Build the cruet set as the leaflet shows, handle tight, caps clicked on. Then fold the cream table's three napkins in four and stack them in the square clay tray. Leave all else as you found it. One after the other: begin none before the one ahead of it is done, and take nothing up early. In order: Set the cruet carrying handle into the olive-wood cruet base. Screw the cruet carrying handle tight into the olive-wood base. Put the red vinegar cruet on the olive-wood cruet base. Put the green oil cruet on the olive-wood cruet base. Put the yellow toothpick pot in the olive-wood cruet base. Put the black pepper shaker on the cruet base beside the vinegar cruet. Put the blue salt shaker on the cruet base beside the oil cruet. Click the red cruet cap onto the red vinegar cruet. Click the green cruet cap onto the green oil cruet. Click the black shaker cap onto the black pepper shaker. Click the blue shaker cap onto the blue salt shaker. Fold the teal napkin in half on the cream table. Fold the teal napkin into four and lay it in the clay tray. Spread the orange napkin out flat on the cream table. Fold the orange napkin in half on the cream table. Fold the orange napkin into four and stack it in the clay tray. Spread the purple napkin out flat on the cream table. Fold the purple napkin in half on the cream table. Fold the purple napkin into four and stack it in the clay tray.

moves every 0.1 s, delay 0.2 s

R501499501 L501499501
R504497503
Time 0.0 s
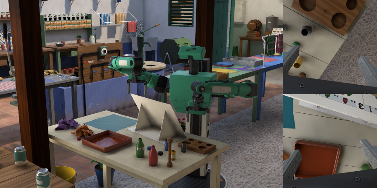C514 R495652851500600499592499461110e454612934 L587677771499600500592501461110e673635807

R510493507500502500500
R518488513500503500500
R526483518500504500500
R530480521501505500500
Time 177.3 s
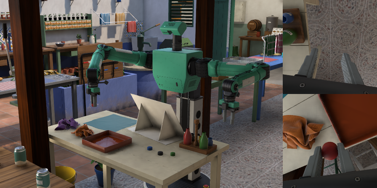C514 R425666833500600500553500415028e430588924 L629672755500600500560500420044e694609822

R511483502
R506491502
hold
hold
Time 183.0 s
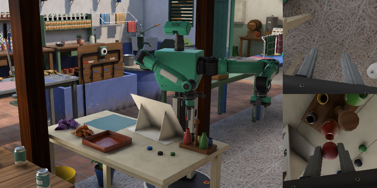C514 R576680796500600500513500401028e506590846 L683672780500600500582500443044e723608864

R500517501e500523496
R499516501e502517497
R500514502
R500510502
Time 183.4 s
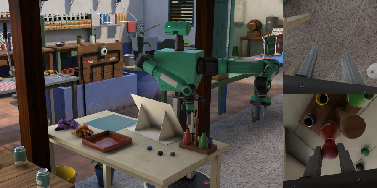C514 R576688796500600500513500401028e505597845 L683672780500600500582500443044e723609864

R499507502
R499503501
hold
R500499501
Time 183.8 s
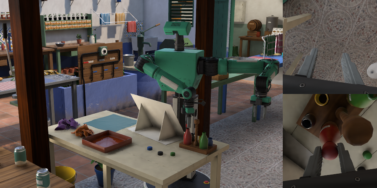C514 R576692796500600500513500401028e506600845 L683672780500600500582500443044e723609864

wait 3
R500500502
hold
R501501502
R501502501e501510499
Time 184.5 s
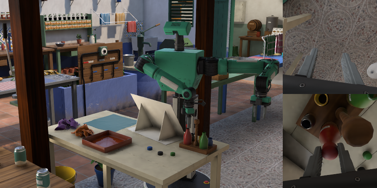C514 R577693796500600500513500401028e506600844 L683672780500600500582500443044e723609864

R500503501e499512499
R499502501e499511499
R499502502e500510499
R499502502e500510499
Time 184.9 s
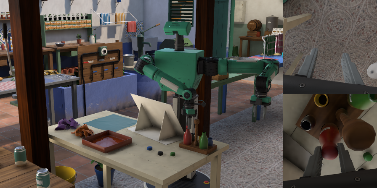C514 R577694796500600500513500401028e505603844 L683672780500600500582500443044e723609864

R499502501e503505499
R499502501e504503499
R500503502e502504500
R500499501e501503500
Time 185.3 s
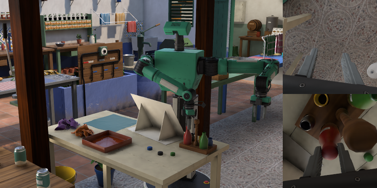C514 R577695796500600500513500401028e505605844 L683672780500600500582500443044e723609864

Re503500500
hold
R500499502
hold
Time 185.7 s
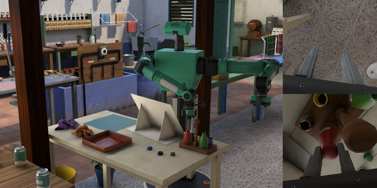C514 R577695796500600500513500401028e505605844 L683672780500600500582500443044e723609864

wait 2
R500502501
R500505502
R500507502
R500507502
